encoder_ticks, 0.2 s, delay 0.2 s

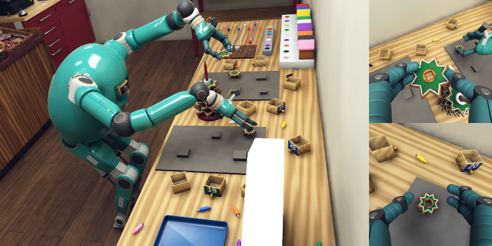R joints 95 61 -42 72 -114 59 -88, 787 -263 73, 70 20 -68, 41 -90 16, 55, tips 0 -37 145, 12 36 146, -12 36 147. L joints 134 38 -60 72 -110 83 -55, 672 -49 267, 64 -25 -73, -46 -88 -10, 46, tips 0 32 145, 12 -27 146, -12 -35 147. Torso joints 349. Base. Camera 920 -1399 866, -27 79 -56, 96 23 -14
3125,2744,1566,2870,754,2723,1044,55,0,-37,145,12,36,146,-12,36,147,3572,2476,1368,2871,801,2993,1420,46,0,32,145,12,-27,146,-12,-35,147,349,0,0,2048

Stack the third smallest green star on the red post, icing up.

3125,2744,1566,2870,754,2723,1043,56,0,-37,145,12,36,146,-12,36,147,3616,2441,1374,2918,815,3046,1499,34,0,31,145,12,-30,146,-12,-29,146,349,0,0,2048
